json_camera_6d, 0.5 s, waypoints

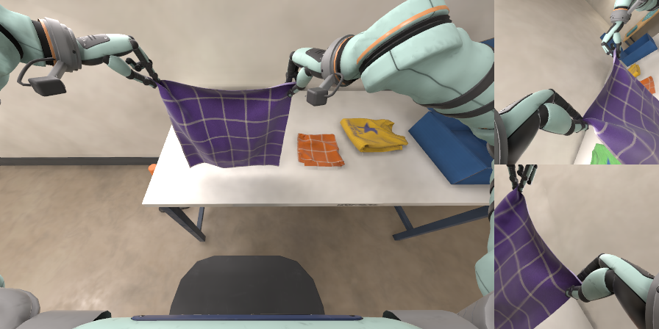R 93 -166 366, -15 25 96, -38 -91 17, 0, tips 12 32 105, 14 43 105, 6 38 53. L -198 -178 350, 31 26 91, -63 77 0, 0, tips 14 -34 105, 14 -44 106, 5 -38 53. Base. Head 0 48. Camera 565, 0 -58 -82
{"right": {"position": [0.093, -0.166, 0.366], "rotation": [-0.914, 0.335, -0.231, -0.377, -0.909, 0.175], "gripper": 0.000, "thumb": [0.012, 0.032, 0.105], "index": [0.014, 0.043, 0.105], "middle": [0.006, 0.038, 0.053]}, "left": {"position": [-0.198, -0.178, 0.350], "rotation": [0.708, 0.579, -0.404, -0.634, 0.773, -0.003], "gripper": 0.000, "thumb": [0.014, -0.034, 0.105], "index": [0.014, -0.044, 0.106], "middle": [0.005, -0.038, 0.053]}, "base": [0.000, 0.000, 0.000], "head": [-0.001, 0.836]}

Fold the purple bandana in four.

{"right": {"position": [0.148, -0.115, 0.363], "rotation": [-0.887, 0.379, -0.266, -0.448, -0.846, 0.290], "gripper": 0.000, "thumb": [0.015, 0.057, 0.094], "index": [0.019, 0.019, 0.094], "middle": [0.006, 0.038, 0.053]}, "left": {"position": [-0.147, -0.133, 0.336], "rotation": [0.704, 0.581, -0.409, -0.664, 0.742, -0.090], "gripper": 0.000, "thumb": [0.015, -0.059, 0.094], "index": [0.019, -0.019, 0.094], "middle": [0.005, -0.038, 0.053]}, "base": [0.000, 0.000, 0.000], "head": [0.000, 0.836]}
